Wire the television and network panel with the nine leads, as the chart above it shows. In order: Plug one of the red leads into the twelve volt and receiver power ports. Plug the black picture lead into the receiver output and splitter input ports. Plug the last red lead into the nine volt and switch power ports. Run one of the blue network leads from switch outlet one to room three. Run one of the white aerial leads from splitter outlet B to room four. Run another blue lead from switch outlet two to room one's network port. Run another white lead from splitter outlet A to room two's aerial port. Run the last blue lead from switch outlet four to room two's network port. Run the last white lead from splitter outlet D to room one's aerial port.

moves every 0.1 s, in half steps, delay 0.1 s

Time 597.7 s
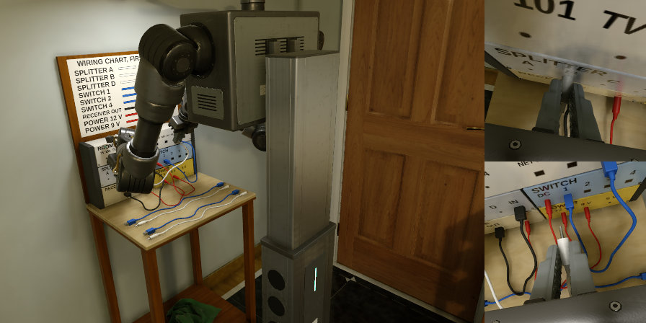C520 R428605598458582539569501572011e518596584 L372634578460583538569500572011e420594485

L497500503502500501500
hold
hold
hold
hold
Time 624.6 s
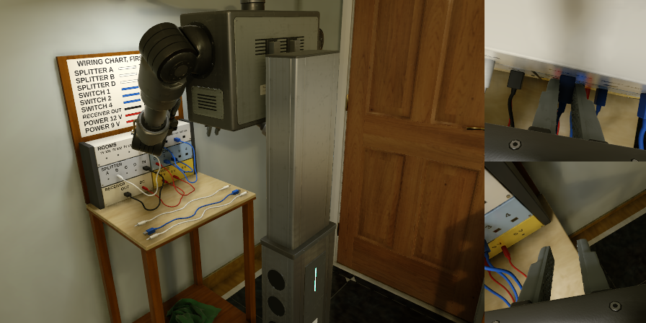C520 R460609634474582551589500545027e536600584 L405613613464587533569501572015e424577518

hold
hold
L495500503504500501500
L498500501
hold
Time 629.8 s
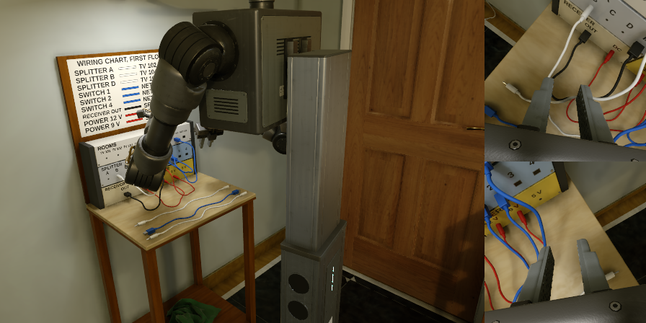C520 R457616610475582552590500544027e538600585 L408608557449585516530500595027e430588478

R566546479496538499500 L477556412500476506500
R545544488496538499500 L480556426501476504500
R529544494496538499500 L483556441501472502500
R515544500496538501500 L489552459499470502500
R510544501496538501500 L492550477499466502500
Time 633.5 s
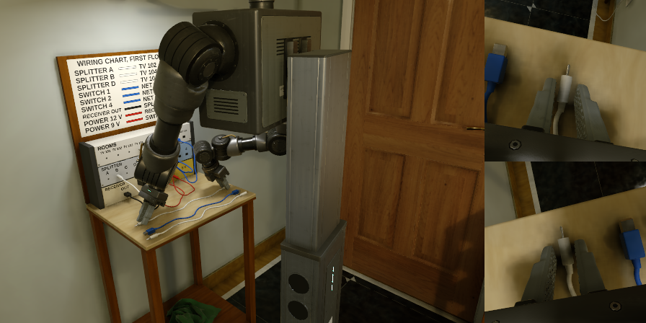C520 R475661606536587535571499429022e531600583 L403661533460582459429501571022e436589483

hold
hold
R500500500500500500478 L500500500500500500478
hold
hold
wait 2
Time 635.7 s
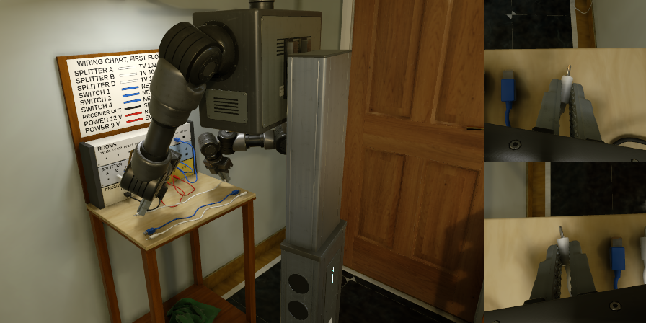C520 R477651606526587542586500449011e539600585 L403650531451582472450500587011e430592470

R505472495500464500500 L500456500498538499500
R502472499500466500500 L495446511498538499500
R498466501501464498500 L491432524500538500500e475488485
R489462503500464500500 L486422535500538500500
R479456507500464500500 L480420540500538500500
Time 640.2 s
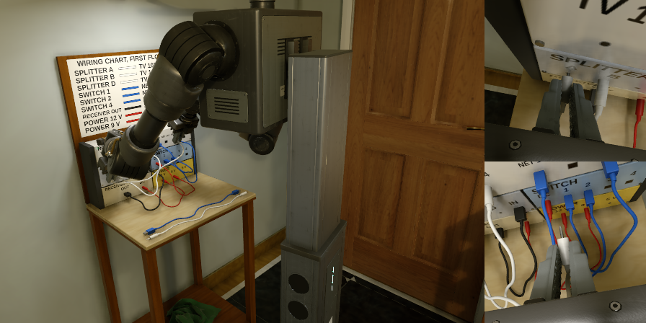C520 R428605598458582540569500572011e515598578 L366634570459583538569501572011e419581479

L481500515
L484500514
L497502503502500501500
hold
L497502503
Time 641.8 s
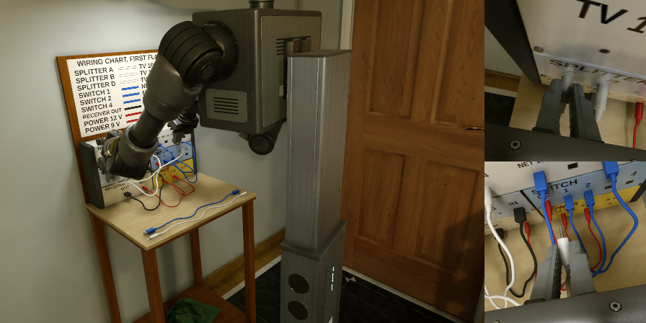C520 R427605599458582540569500572011e515598578 L365634571458582539569501572011e419580479

hold
hold
hold
L501494498
L503488497
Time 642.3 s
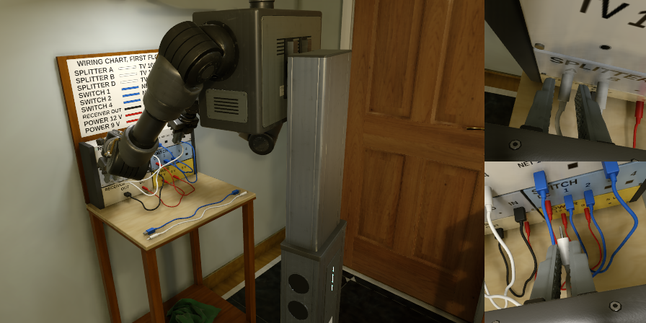C520 R427605598458582540569500572011e515598578 L365634571458582539569501572024e419581479

R493500494 L511474491
R485498485 L519458485
R473498471499500498500 L528442475
R458498459 L537432465
R442498446497500497500 L542428454
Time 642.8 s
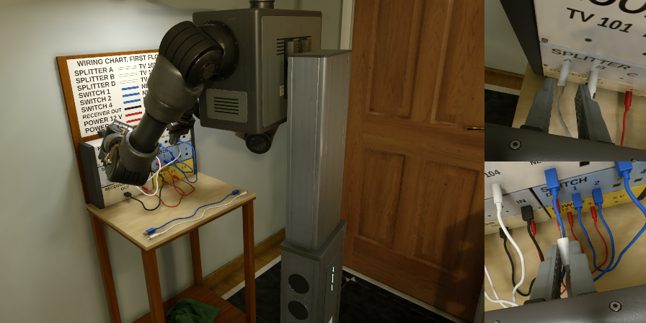C520 R423605594459582539569500572011e512597579 L370623567458582539569501572024e420584474

R432496439497500497500 L544428446500498500500
R426496431495500496500 L533438436498492499500
R426496431495498496500 L514454427498484499500
R427496434497498497500 L490476418501476498500
R427498436497500497500 L469492410501468498500
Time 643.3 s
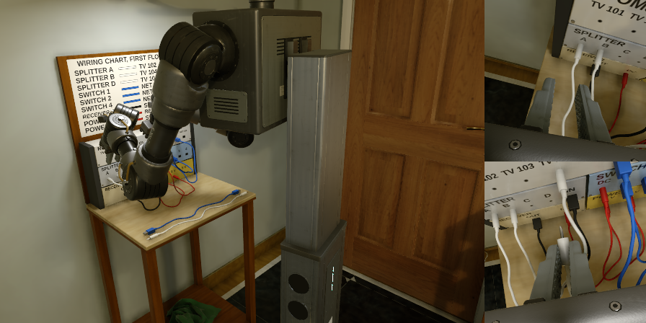C520 R405604578462585537569500572011e494589576 L378608550455582536563501577024e431592469

R429502449497500497500 L454502406500464500500
R435508465 L449506402500462500500
R443518490498498499500 L453506408500464500500
R450526515 L460504422500470500500
R458526530 L470504444498478499500e486498461
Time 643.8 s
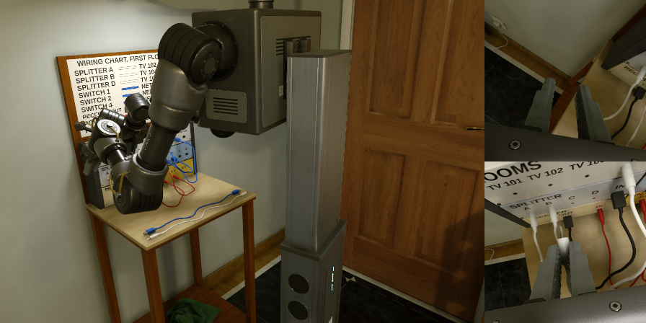C520 R388607569464586536569499572011e478578573 L366608526447582521536499593024e430595456

R464526533 L480504461498484499500e487496471
R473520528 L490502478500490500500
R482514520
R491508510
L500498500
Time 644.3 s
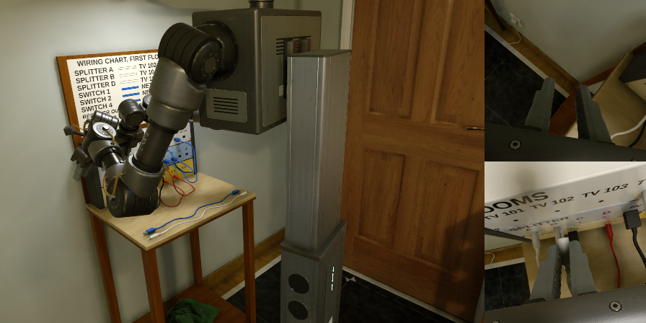C520 R380613576464586535569499573011e473571576 L362609519445582516526499596024e428594450

hold
hold
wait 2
R498500501
R495500505499502498500
R492498506
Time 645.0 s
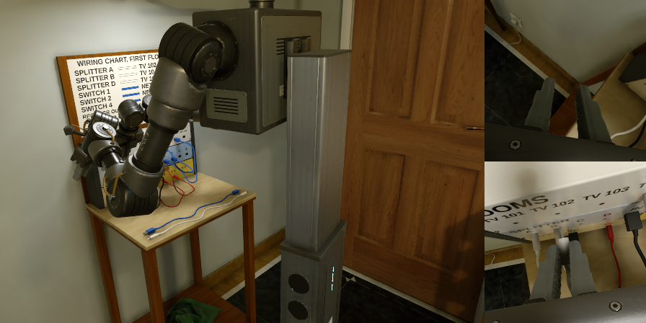C520 R379613576464586535569499573011e473571577 L362609519445582516527500596024e428594450

R490498506
R491500508
R491500508
R491500508
R491500508
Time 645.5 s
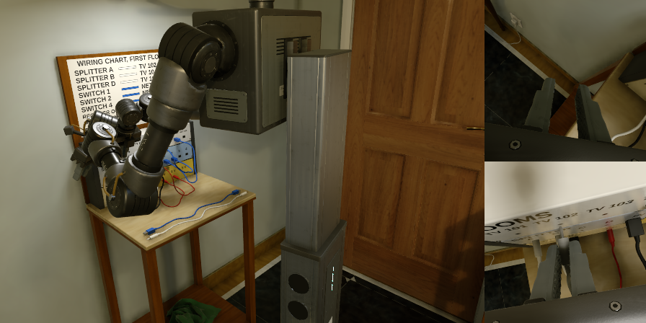C520 R377613578465587535569499572011e471568576 L362609519445582516527500596024e428594450

R493500509
R491500508
R489500509
R487500511
R487500511
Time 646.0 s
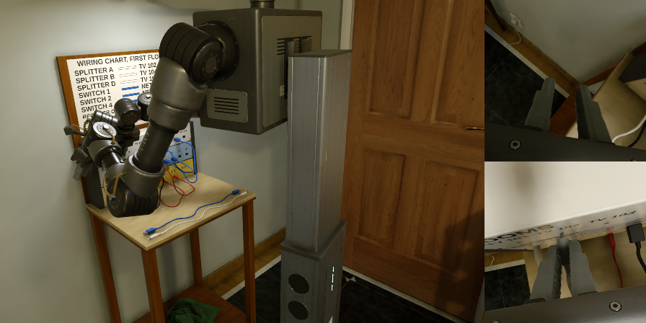C520 R375613580465587535569499572011e469566577 L362609519445582516527500596024e428594450

R486500513
R484500514
R481500515
R484500514
R481500517
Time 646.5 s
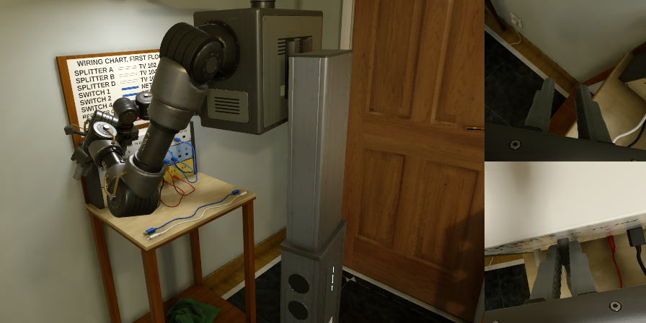C520 R374613581466588534569498572011e467564576 L363608519445582516527499596024e428594450

R476500520
R493506504500500500500
R493504504501500504500
hold
R495502505
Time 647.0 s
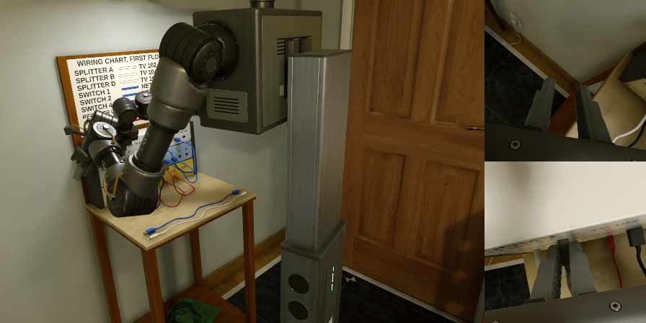C520 R374613581467588534569498572011e467564576 L362609519445582516527500596024e428594450

hold
hold
R495500503501500502500
R498500499
hold
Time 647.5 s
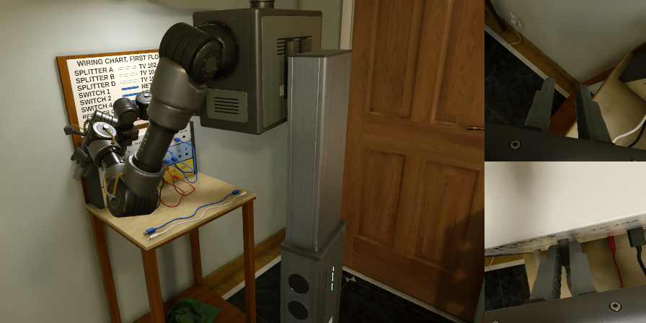C520 R374613581466587534569499572011e468564577 L362609519445582516527500596024e428594450

R498500499501500502500
hold
hold
hold
R498500499500498500513
hold
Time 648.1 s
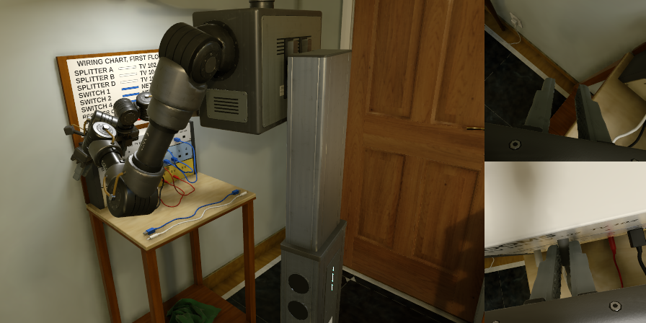C520 R374613581465587535569499572011e468565577 L362609519445582516527500596024e428594450

R498500499499500502500
hold
hold
hold
R502496499
R504488499
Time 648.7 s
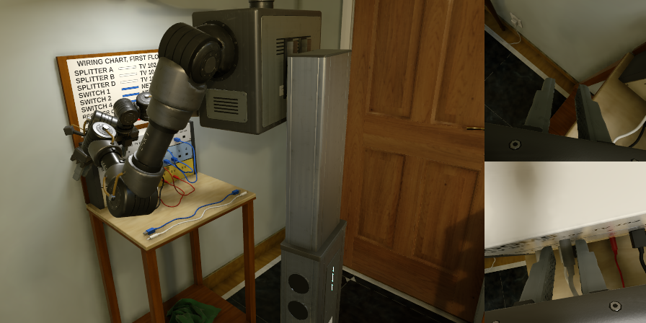C520 R374613581464587535569500572024e468565577 L362609519445582515527500596024e428594450

R509476492
R515464483
R529454473500504500500
R544452461500510500500
R555460451501514498500
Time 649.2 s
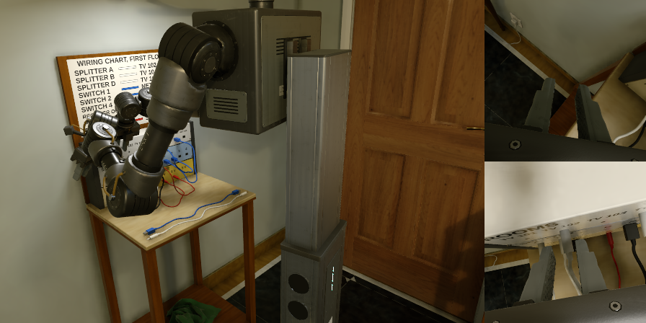C520 R377605578465587535570500572024e470568576 L362609519445582515527500596024e428594450

R558474448501516498500
R552486455501514498500
R538494467500510500500
R522498479500506500500
R509500490501504498500
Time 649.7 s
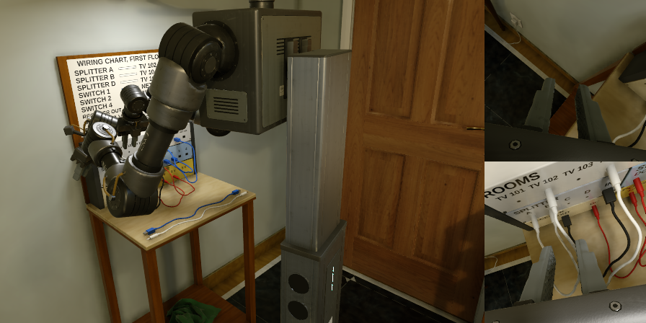C520 R391599566469587539577500563024e475576568 L362609519445582516527500596024e428594450

hold
R500500500
hold
B499500499
B498500491
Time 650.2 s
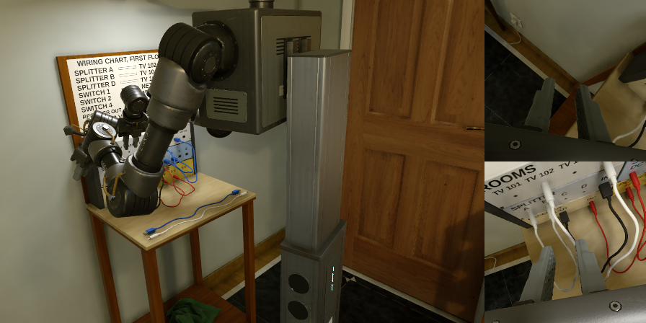C520 R392599565470587539579499562024e475576567 L362609519445582516527500596024e428594450

B495500476
R501500502 B491500460
R505500505 L505498505 B487501447
R507498504 B486501438
B485501434
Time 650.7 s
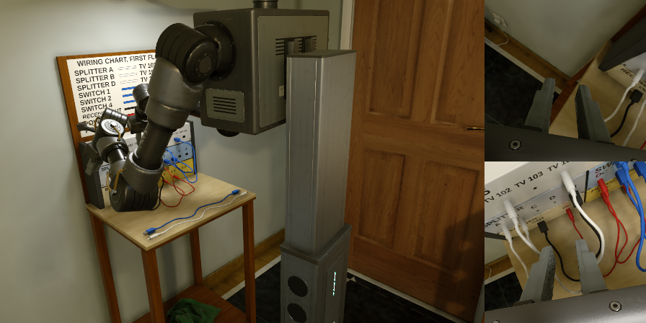C520 R404599577475587543585499553024e488576570 L369609535447582522537499593024e427594459

L500500500 B485501434
B486501439
B488501450
L499500498 B491500462
B495500478
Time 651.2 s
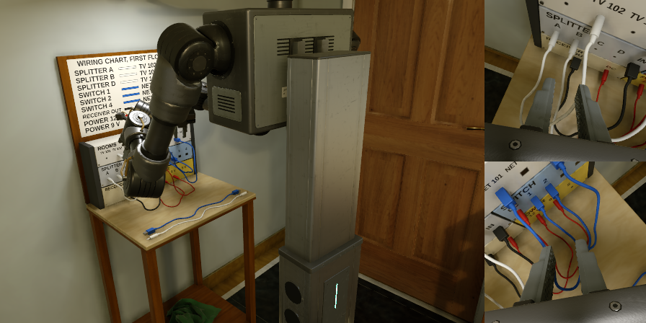C520 R435599597485587547595499532024e514577571 L391609564453582533558500582024e429594477

R496500499 L497500497
R492500498500500500500
R494500498 L496502499
hold
hold
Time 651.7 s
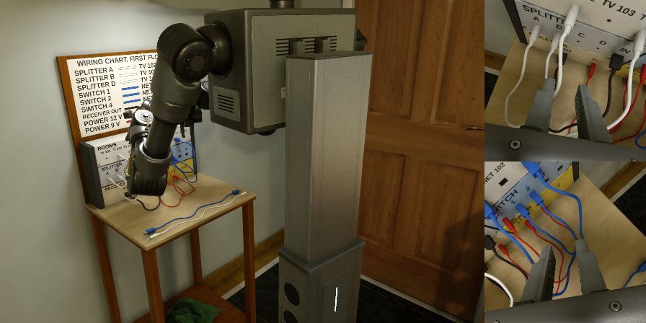C520 R439599600487587548596499528024e518576570 L394609568455582535561499579024e430594480

R510506501500502500508 L504502493500496500508
R518516503502506501500 L505510483500490500500
R529528506504510501500 L507518469500482500500
R541540508504512501500 L511524455500476500500
R556550510504516501500 L514530444500470500500
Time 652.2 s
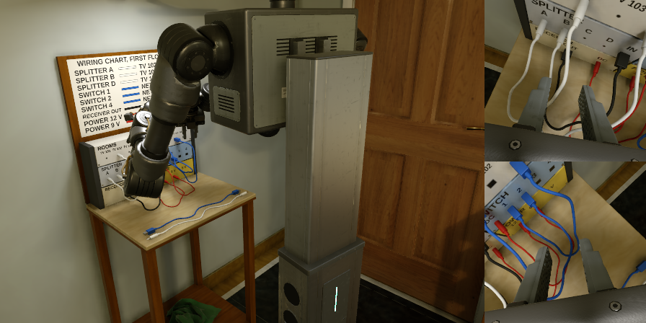C520 R443602600488586549597499524032e521579571 L396611565452582532555499583032e428594476

R564556510506518502500 L516534436500464500500
R568562511506520502500 L517538432500462500500
R567564513506520502500 L518538430498462499500
R564562510506522500500 L517538432498462499500
R559560506506522500500 L517540434498462499500
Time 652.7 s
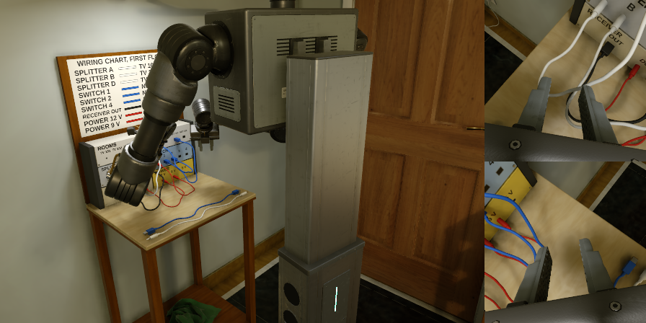C520 R459617603496583555600500508032e536586575 L400620548445582516527499596032e421593465

R552558500506524500500 L519540441501462498500
R547554497507526498500 L519542449501462496500
R538548490507528498500 L520544460502462494500
R535546487507530498500 L522548467500462494500
R530544483507530498500 L523546471502464492500
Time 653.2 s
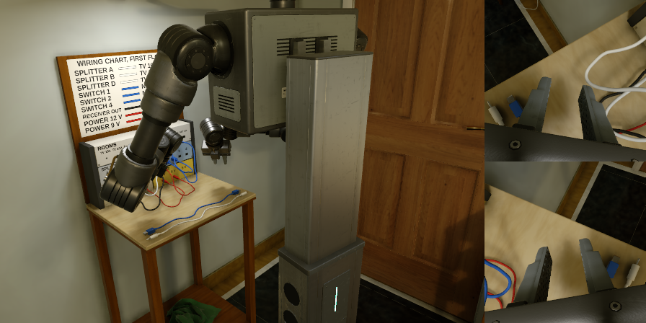C520 R472632603509580560599499485032e543587578 L404631534444583497492499600032e422593460

R528544483507530496500 L522546473502464492500
R526544480507530496500 L520548472502464492500
R527544479507532498500 L522548473502462492500
R526542480507530498500 L522546473502464492500
R526542480507530498500 L522548475502464492500
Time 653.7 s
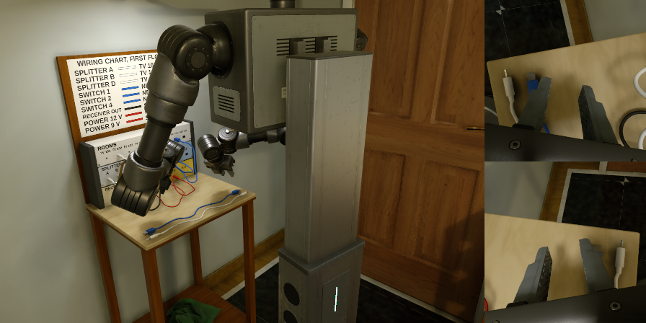C520 R479644598528575560591499458032e539588574 L410643526454587481459498591032e428597459

R522538481507526498500 L519542478504468495500
R519532485505522497500 L518534480504472495500
R513522489502516499500 L515524485501480496500
R509514492502510499500 L509516492501488496500
R504508495 L503508497501494498500
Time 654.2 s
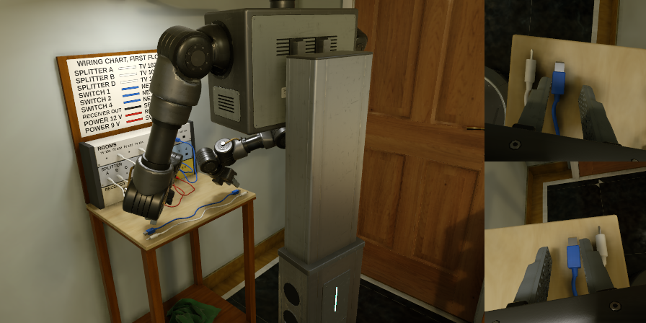C520 R485653594543571556579500439032e535589568 L415653521465589472436499577032e435600459

hold
hold
hold
R502502501500502500493 L500502500500498500493
R502504501500506500500 L501506498498494501500
R500508500500510500500 L499508496497492503500
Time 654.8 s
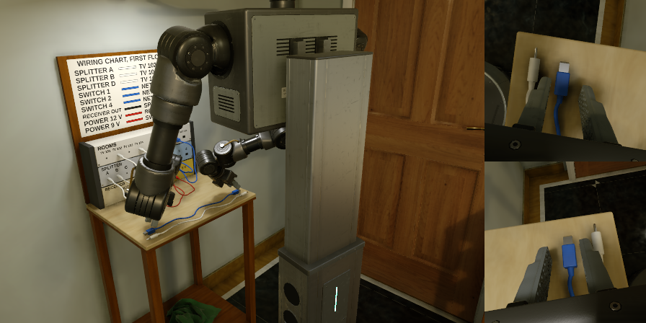C520 R486654593545571555577500437032e534589567 L415655520467590470433500574026e435600459

R501510498500510500500 L497508495497492503500
R501510498500508500500 L497510495498492501500
R501510498499506502500 L499510496498492501500
R500512500 L501510498
R500512500 L501510498499498504500
